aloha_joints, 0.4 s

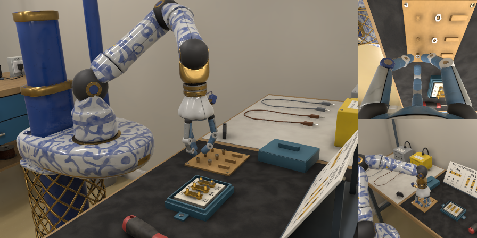R joints -60 52 -85 117 56 70 -19, 454 -2 46, 0 0 -100, 87 -49 0, 19, tips 0 -17 147, 16 9 147, -16 9 147. Torso joints 425. Base. Camera 900 -715 402, -55 78 -31, 83 56 -5
[-1.044, 0.902, -1.478, 2.033, 0.982, 1.219, -0.333, 0.14, 0.000, -0.017, 0.147, 0.016, 0.009, 0.147, -0.016, 0.009, 0.147, 0.425, 0.000, 0.000, 0.000]

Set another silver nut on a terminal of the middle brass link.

[-1.041, 0.908, -1.469, 2.033, 0.989, 1.214, -0.329, 0.14, 0.000, -0.017, 0.147, 0.016, 0.009, 0.147, -0.016, 0.009, 0.147, 0.425, 0.000, 0.000, 0.000]
